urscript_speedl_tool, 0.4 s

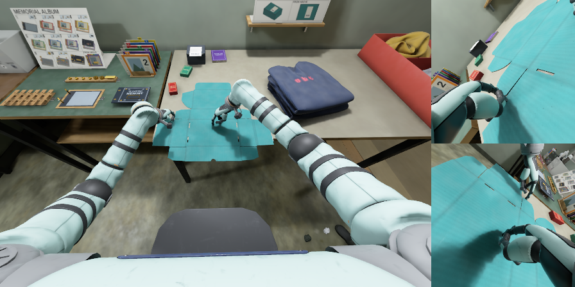R 40 538 440, 20 98 -8, -92 22 31, 0, tips 28 66 79, 24 91 102, 4 34 54. L -222 553 451, 0 100 4, -14 4 -99, 0, tips 27 -65 79, 18 -91 103, 4 -34 54. Base. Head -1 52. Camera 1360, 0 85 52, 100 0 0

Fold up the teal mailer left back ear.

speedl(in_tool([0.000, 0.000, 0.000, 0.00, 0.00, 0.00]), a=5) # right
rq_move(255) # right
set_thumb([0.000, 0.000, 0.000]) # right
set_index([0.002, 0.002, -0.002]) # right
set_middle([0.000, 0.000, 0.000]) # right
speedl(in_tool([0.004, -0.002, -0.035, 0.00, 0.07, -0.01]), a=5) # left
rq_move(255) # left
set_thumb([0.000, 0.000, 0.000]) # left
set_index([0.007, -0.001, -0.002]) # left
set_middle([0.000, 0.000, 0.000]) # left
set_base([0.000, 0.000, 0.000])
set_head([0.00, 0.00])
